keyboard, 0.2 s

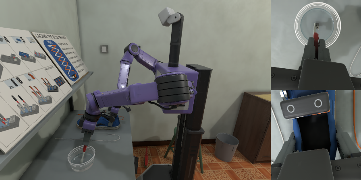R -154 522 879, -29 96 1, 4 0 100, 73. L -215 438 553, -26 97 -4, -8 2 100, 9. Base. Camera 567, 1 31 95, 100 -2 0

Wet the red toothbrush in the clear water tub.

R> x10 L> d1 r15 s5 x9
